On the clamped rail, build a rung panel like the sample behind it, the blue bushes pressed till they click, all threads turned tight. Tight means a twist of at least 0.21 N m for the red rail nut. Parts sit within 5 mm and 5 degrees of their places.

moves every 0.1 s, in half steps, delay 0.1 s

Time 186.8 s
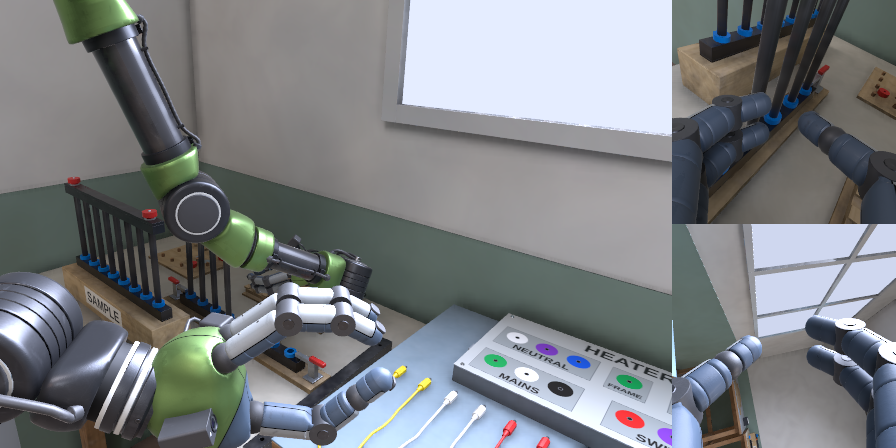C520 R507550321597475507475403498030t500476646i512523647m488523647e363542311 L462621496407531518513483598019t500519645i512483646m488483647e445562437

L522512529511478462500
L520512528511478462500
L519512530509478461500
L519512530509478461500
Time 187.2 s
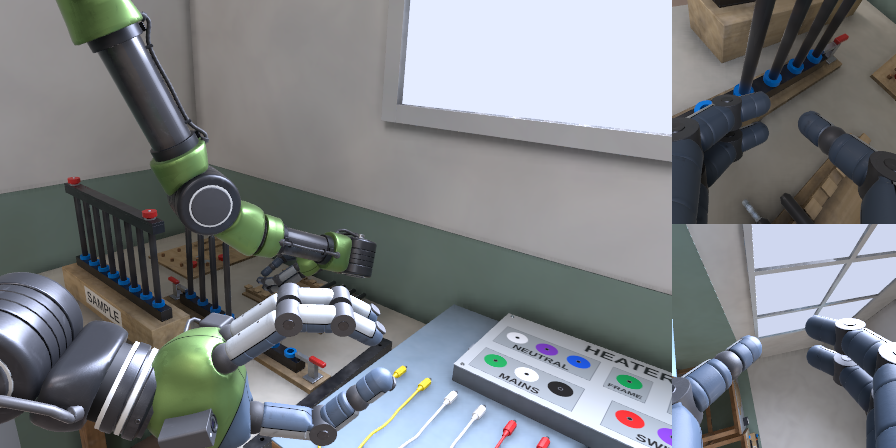C520 R507550321597475507475403498030t500476646i512523647m488523647e363542311 L467624501415552507494476597019t500519645i512482647m488482647e448560442

L519512530509478461500
L519512530509478463500
L520512528509478463500
L520512528511478462500
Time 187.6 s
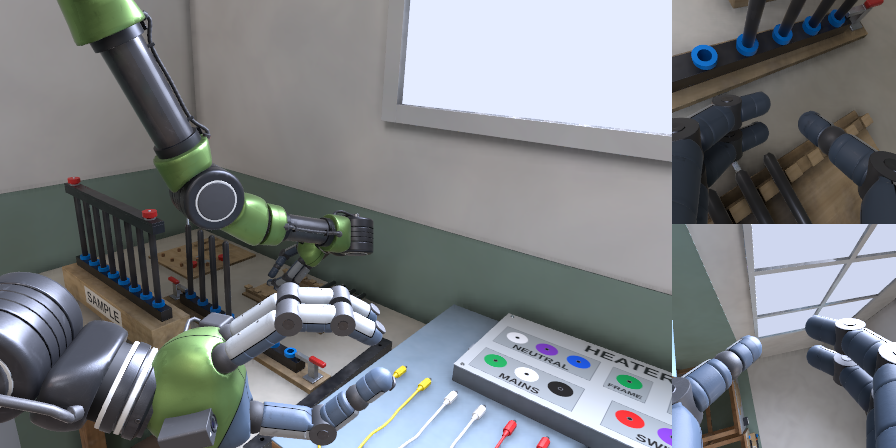C520 R507550321597475507475403498030t500476646i512523647m488523647e363542311 L471627506429570500474474593019t500519646i512482647m488482647e449559445

L518512527511478462500
L518512527509478461500
L518514527509478461500
L518514527509478461500
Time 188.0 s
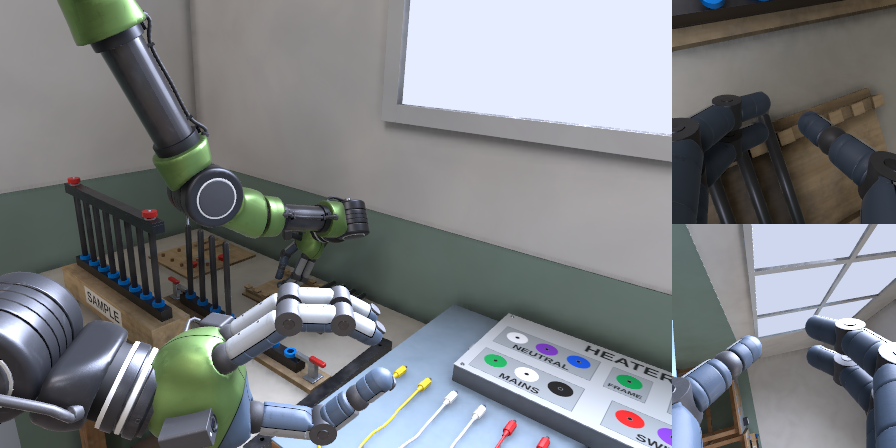C520 R507550321597475507475403498030t500476646i512523647m488523647e363542311 L475630511448586496455477587019t500519646i512482647m488482647e447559448

L518514527511478462500
L518512527511478462500
L518514527509478461500
L516514527509476463500
